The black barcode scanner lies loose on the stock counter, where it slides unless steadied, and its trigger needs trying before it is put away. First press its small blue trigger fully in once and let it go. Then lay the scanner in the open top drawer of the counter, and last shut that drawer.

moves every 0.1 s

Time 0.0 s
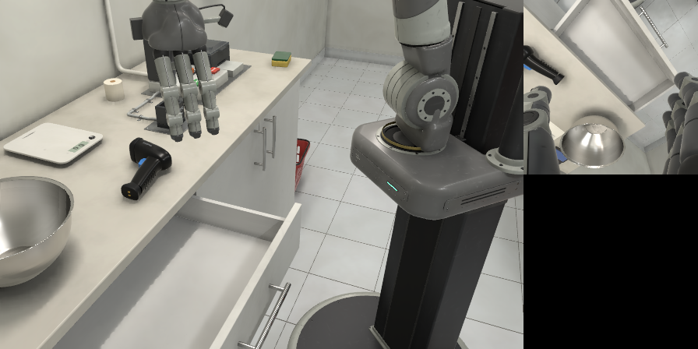C532 R463584442500600500539500408152t500408676i530590678m500590678r470590678e556500471

Rt500501500i500499500m500499500r500499500
R497502505500504500500t500509500i500491500m500491500r500491500
R493505511500511500500t500512500i500488500m500488500r500488500
R488509518499519500500t500511499i500489499m500489499r500489499
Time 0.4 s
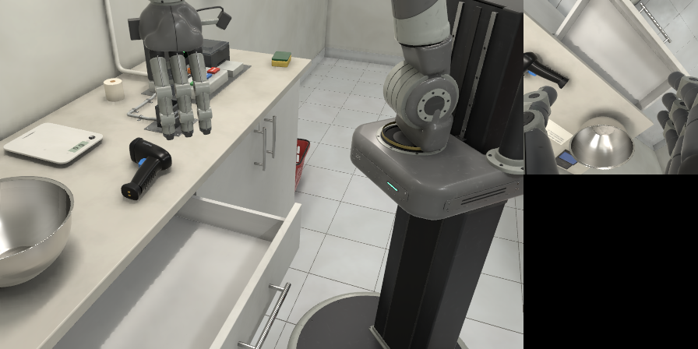C532 R461586445500600500528500404140t500417677i530580679m500580679r470580679e555500471

R484511524499524501500t500508499i500490499m500490499r500490499
R483513527499527501500t500507500i500489500m500489500r500489500
R483513528499528501500t500507500i500488500m500488500r500488500
R482513527499528502500t500507500i500488500m500488500r500488500
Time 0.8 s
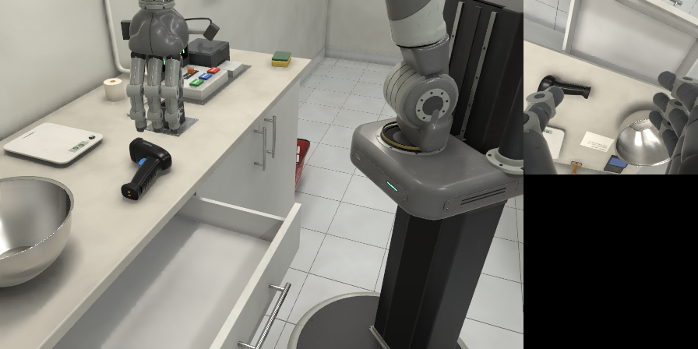C532 R453591456499600498486498401118t500425676i530567678m500567678r470567678e550501472

R482514527499528502500t500507499i500495500m500495500r500495500
R483514527499527502500t500508499i500495500m500495500r500495500
R483515527500527502500t500508499
R484516526500528502500t500499500i500498500m500498500r500498500
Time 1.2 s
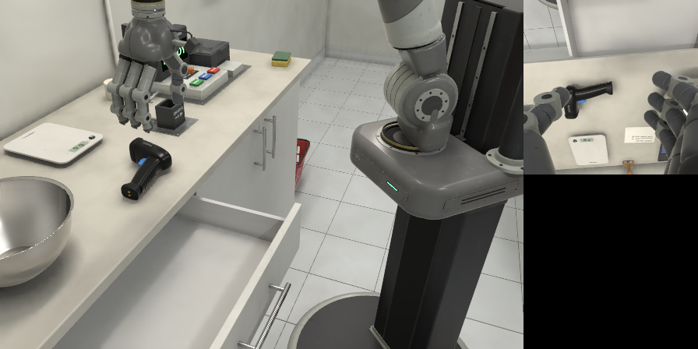C532 R445598468496600499446497416104t500434676i530561678m500561678r470561678e545503473

R484517525500528502500t500507501i500493500m500493500r500493500
R484518524500527502500t500502500i500499500m500499500r500499500
R484519524500527502500t500510500i500495500m500495500r500495500
R485520523500527502500t500502500i500502500m500502500r500502500
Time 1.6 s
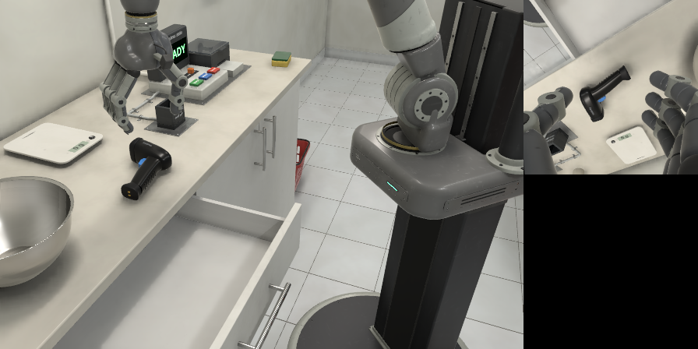C532 R438606479494600501416495446096t500438676i530557678m500557678r470557678e537506474

R486522522500528501500t500501500i500502500m500502500r500502500
R486524521501528501500
R486525520501527502500
R489527517501527502500
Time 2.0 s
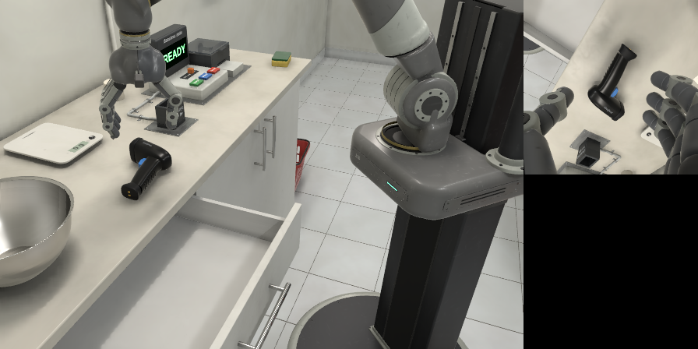C532 R432617488494600504401494486099t500438676i530560678m500560678r470560678e529511473

R491529515501527502500
R492531511501523502500
R494532509501518501500
R496530505501511501500
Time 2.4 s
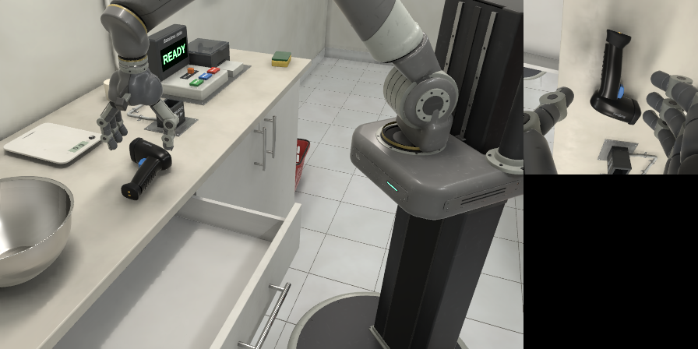C532 R429631493495600508402493518099t500438676i530560678m500560678r470560678e520517471

R498525502
R500516500
hold
hold
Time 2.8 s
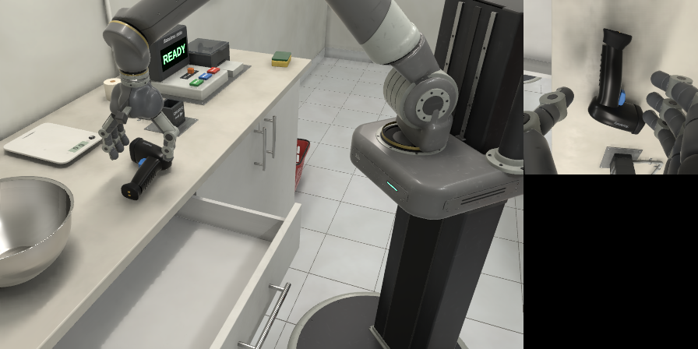C532 R429637494494599508402493519099t500438676i530560678m500560678r470560678e517520471

hold
hold
R501511503
R502522506500501500500
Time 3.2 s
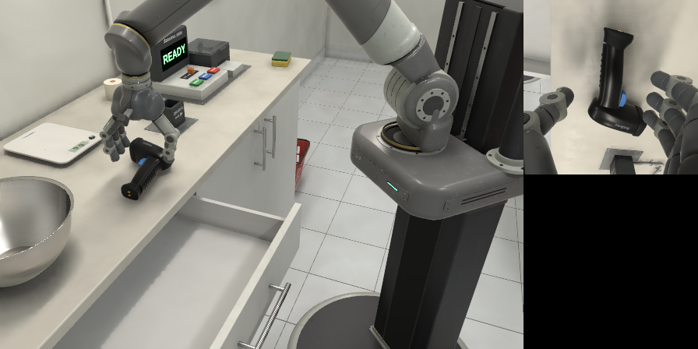C532 R429640494494599508402493519099t500438676i530560678m500560678r470560678e517520471

R502530506
R501530504
R501526502
R500518501500500500500
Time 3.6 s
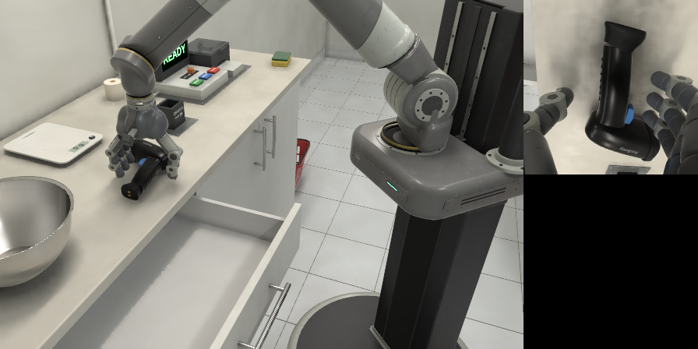C532 R429652496494599508402493520099t500438676i530560678m500560678r470560678e512525471

R500509500
R500502500
hold
hold
R500500500t500513500i500489500m500489500
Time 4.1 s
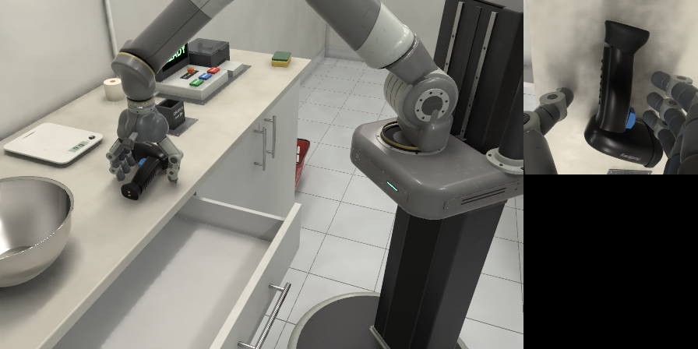C532 R429653496494599508402493520099t500438676i530560678m500560678r470560678e510526472

Rt500521500i500487500m500487500
Ri500487500m500487500
Rt500517500i500487499m500487499
Rt500515500i500487498m500487498
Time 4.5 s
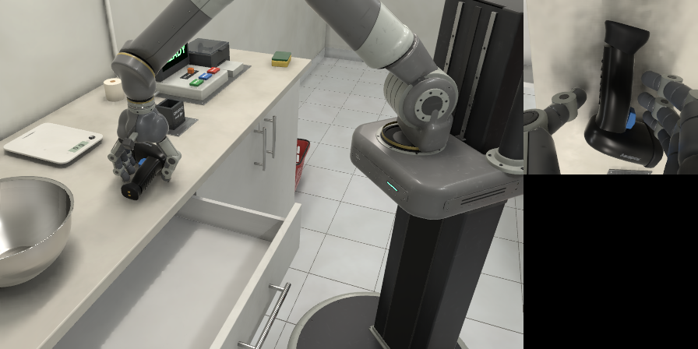C532 R429653496494599508402493520066t500457676i530546678m500546678r470560678e511526472

Rt500514500i500487498m500487498
Rt500514500i500487498m500487498
Rt500512499i500487497m500487497
Rt500511499i500488497m500487497
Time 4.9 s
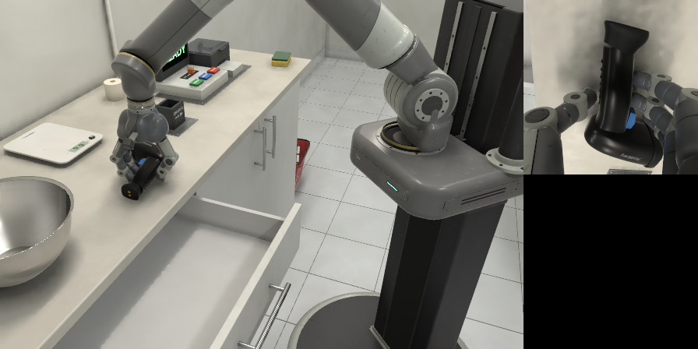C532 R429653496494599508402493520041t500469677i530532676m500533676r470560678e511526472

Rt500516498i500488497m500488497
Rt500517496i500488496m500488496
Rt500520494i500488496m500488496
Rt500523492r500489500
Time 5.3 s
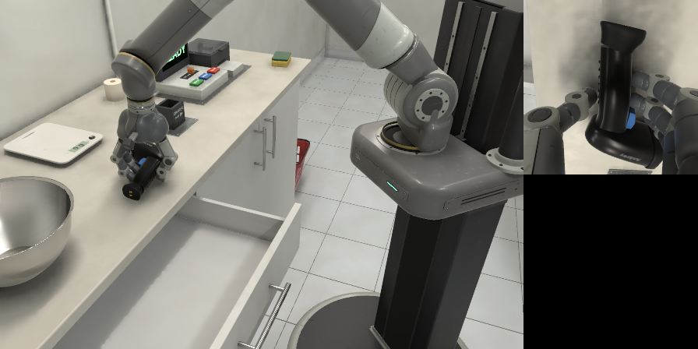C532 R429653496494599508402493520039t500470678i530530675m500532675r470560678e510526472

Rm500487497r500487500
Rt500523492r500487500
Rt500523492r500487499
Rt500523491r500487498
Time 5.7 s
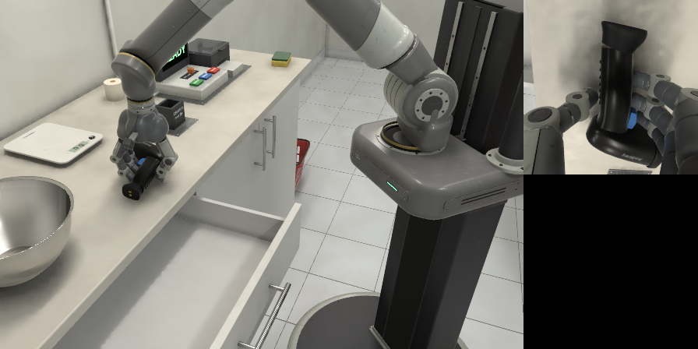C532 R429653496494599508402493520039t500471677i530531675m500533676r470547678e510526472

Rr500487498
Rr500487498
Rt500523491r500487498
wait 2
Rt500524490r500513500
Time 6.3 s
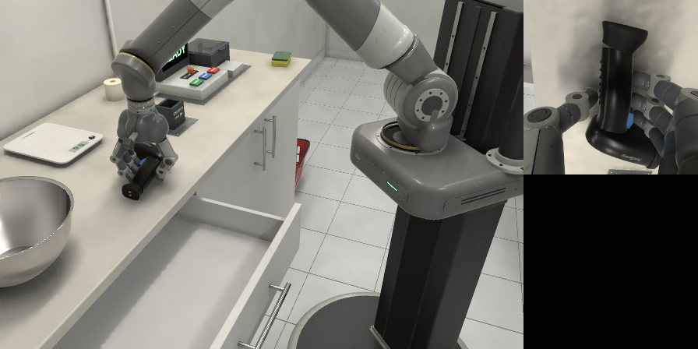C532 R429653496494600508402493520039t500471677i530531675m500533676r470542677e510526472

hold
Rr500513500
Rr500513500
hold
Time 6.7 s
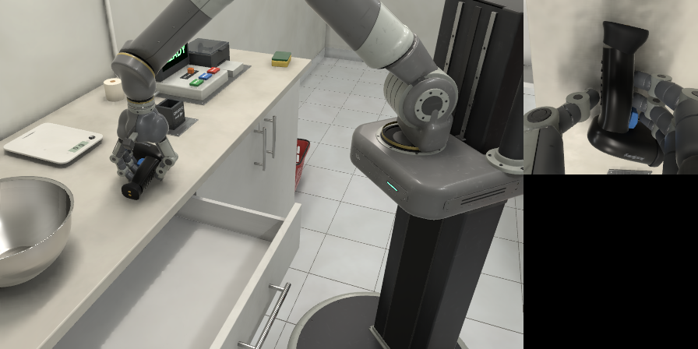C532 R429653496494599508402493520038t500473676i530532675m500534676r470556678e510526472

Rt500522492r500505500
hold
hold
hold
R502488498
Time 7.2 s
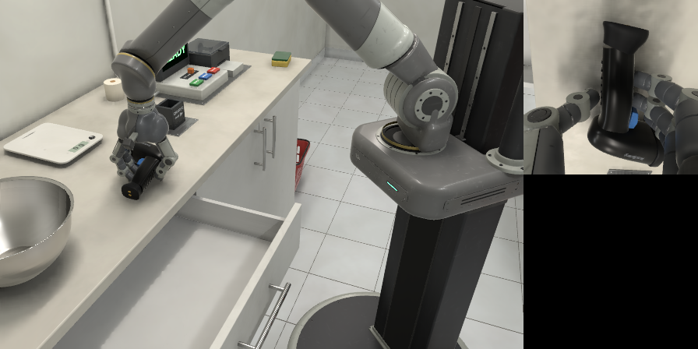C532 R429653496494599508402493520039t500473676i530532675m500534676r470561678e511526472

R505476494
R514472484500502500500
R524476473500503500500
R530486465500504500500
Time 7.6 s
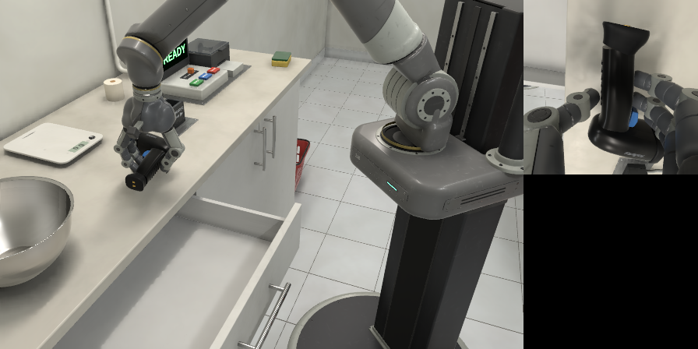C532 R437642487494599508403492523039t500473676i530532675m500535676r470561678e519518468

R533495461500504499500
R534499460501504499500
R534500461501505499500
R534500461500505499500
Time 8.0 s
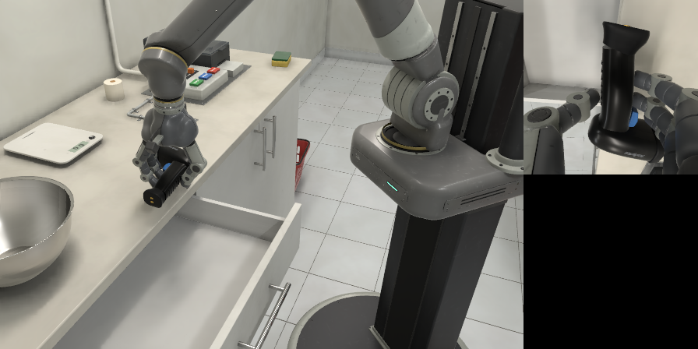C532 R450642472495599509405492529039t500473676i530532675m500535676r470561678e531511461

R533501461500504500500
R533506462500504500500
R532513463500505499500
R527525469
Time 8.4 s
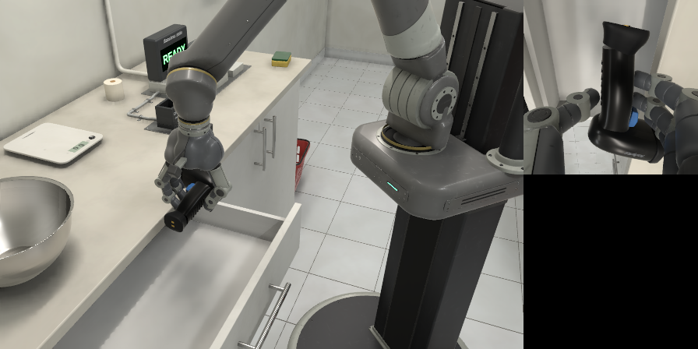C532 R466646453495599509407492536039t500473676i530532675m500535676r470561678e539508456

R520536477
R512545486
R506549493
R502550498
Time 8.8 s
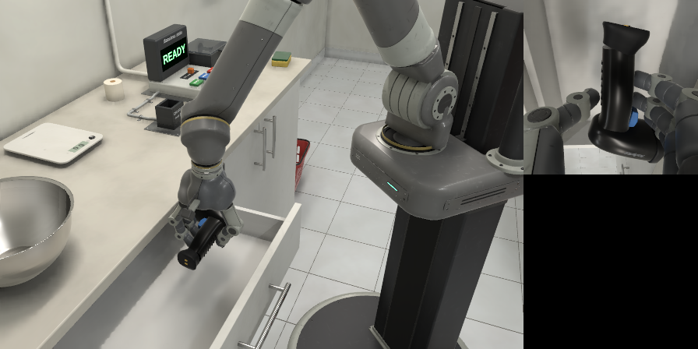C532 R471667448496599510407493537039t500473676i530532675m500535676r470561678e531515448

R501548500
R500542500
R499536500
R499526501
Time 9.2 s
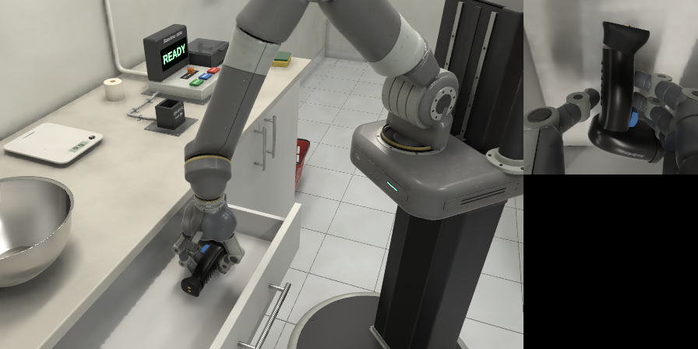C532 R471683448497599509407493536039t500473676i530532675m500535676r470561678e518526443

R500517501
R500508500
hold
hold
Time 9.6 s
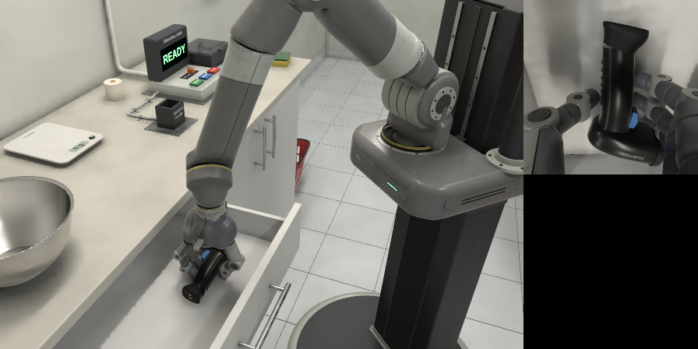C532 R471688448496599509407493536039t500473676i530532675m500535676r470561678e515529442

hold
Rt500485500i500510501m500511501r500499500
Ri500511501m500512501
Rt500485500i500512501m500513501
Rt500484500i500512501m500511500
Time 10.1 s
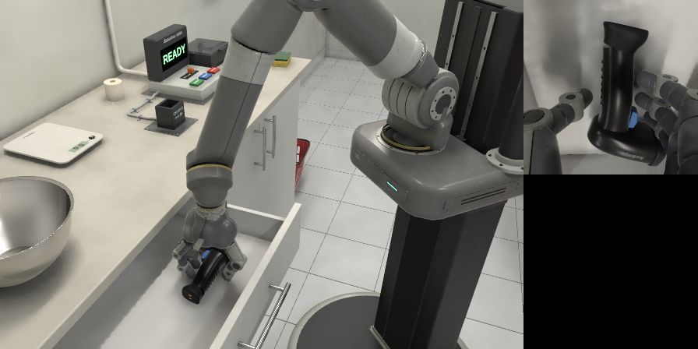C532 R471688448496599509407493536060t500461676i530541676m500545677r470561678e515529443

Rm500506500
Rt500494499i500505501m500502500
Rt500499500i500501501m500499501
hold
hold
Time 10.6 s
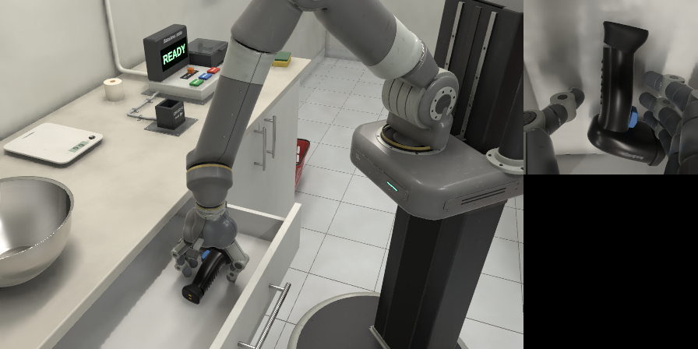C532 R471688448496599509407493536073t500453676i530549678m500549678r470561678e515529443

R500486500t500488500i500509500m500509500r500497500
R500469500t500485500i500511500m500511500r500499500
R501455500
R503450499
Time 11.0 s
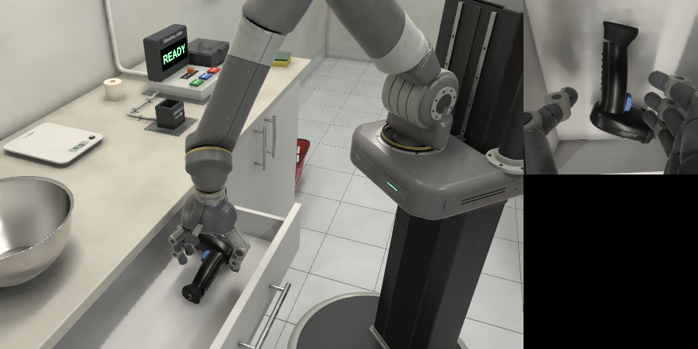C532 R471676448496600509407493536093t500441676i530558678m500558678r470559678e523521445

R511451492m500502500
R522457484
R533474476501501501500
R541491470501500502500
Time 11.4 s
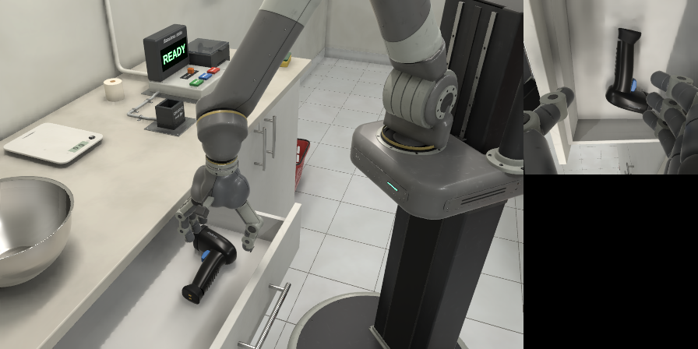C532 R480658441494599509407491537098t500438676i530559678m500560678r470559678e541510447

R545500467501500504500
R545503467501500505500
R542504470501500505500
R538503472501499504500
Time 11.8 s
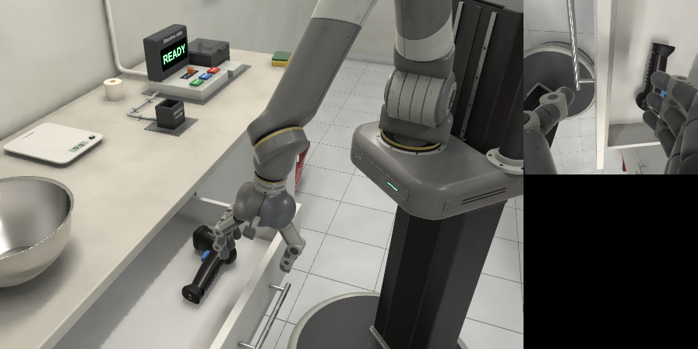C532 R499659427487599510408484537098t500438676i530559678m500560678r470559678e555507441

R536503474500499504500e526498490
R536503474500500505500e523499491
R537504473500500505500e524501488
R537508473501500504500e528505481
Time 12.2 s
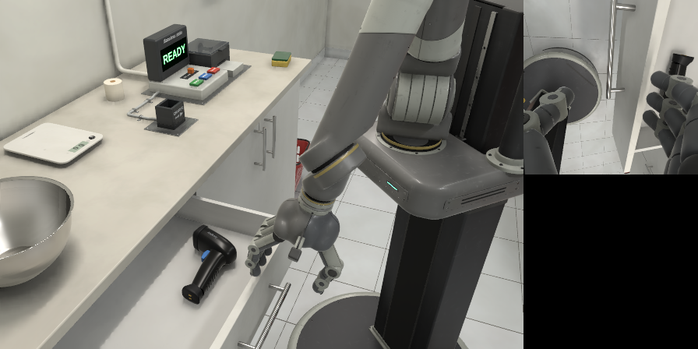C532 R515660416480597511410477536098t500438676i530559678m500560678r470559678e567506436

R537513473501500504500e531510475
R534523476500500505500e531518465
R529536480500499505500e531528454
R518546486500499503500e521537449
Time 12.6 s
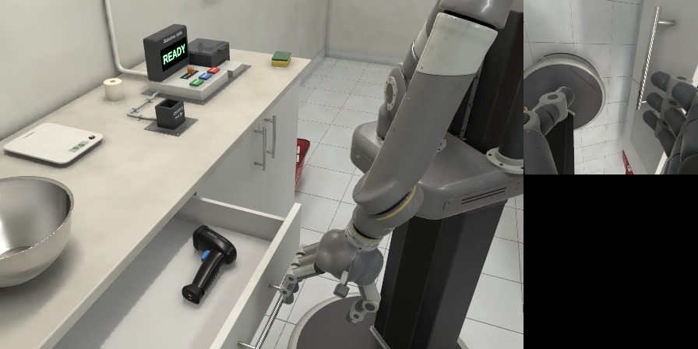C532 R530671405472595512411470535098t500438676i530559678m500560678r470559678e581515420

R508552493500500501500e506542451
R496551501
R487545506
R479530510
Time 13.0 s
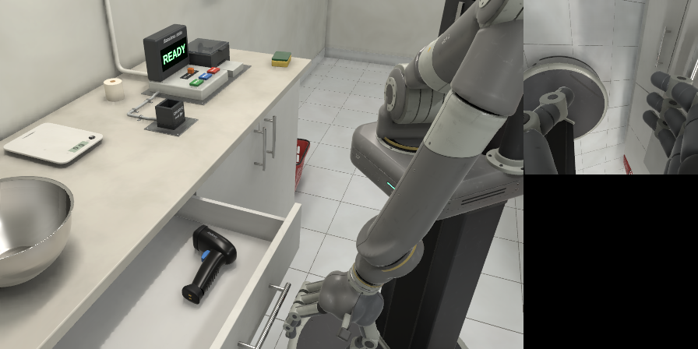C532 R529693404471595513412468535098t500438676i530559678m500560678r470559678e581533401

R472513512
R464502515
R455499518i500502500r500503500
R449500521i500504500m500504500
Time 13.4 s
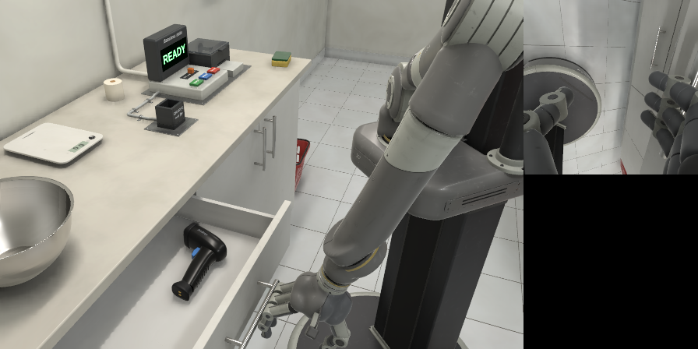C532 R515696410471595512412469535095t500438676i530557678m500557678r470556678e567537399

R448499521i500505500m500505500r500505500
R449499521r500505500
R449499521i500504500m500504499r500505500
R449499521i500504500m500504499r500505500
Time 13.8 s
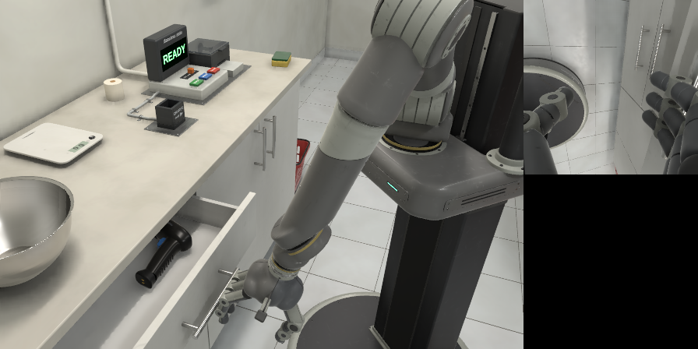C532 R493696419471595512412469535098t500438676i530559678m500559678r470559678e546538405

R449499521
R450498521i500503500
R452498520
R456498518
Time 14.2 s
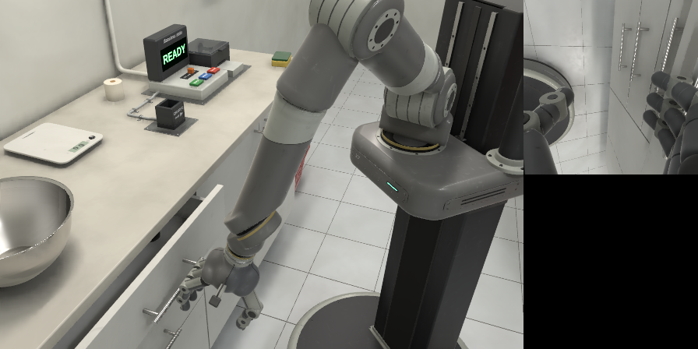C532 R473696427472595512412469535098t500438676i530561678m500560678r470560679e528538415

R461498516m500503500r500503499
R467498513i500502499m500503500
R473498511
R480498508
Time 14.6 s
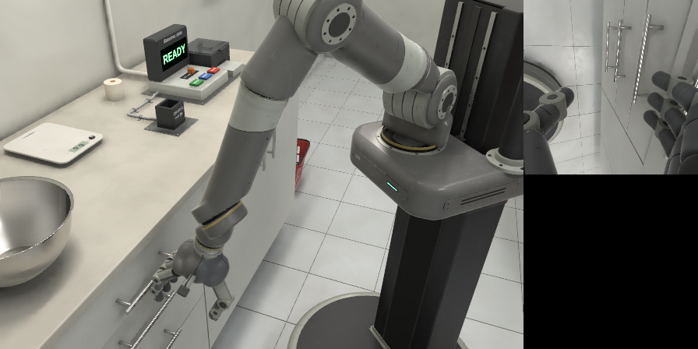C532 R459696433472595512412469535099t500438676i530561678m500561678r470561678e518540425

R485498506i500501500
R492499504i500499500m500499500r500499500
Ri500498500m500498500
R498500501r500499500
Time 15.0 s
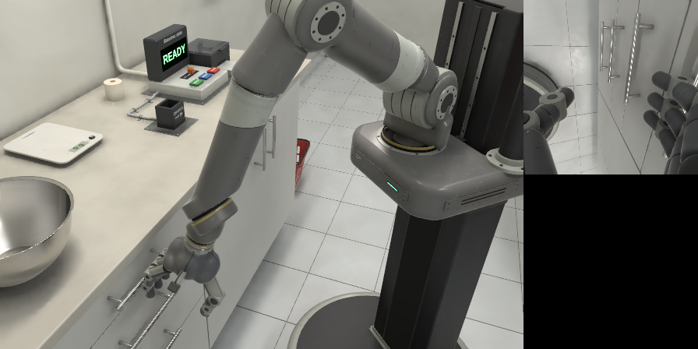C532 R455696434471595512412469535099t500438676i530561678m500561678r470560678e515540427

Ri500499500m500499500
hold
R508497497
R520492492
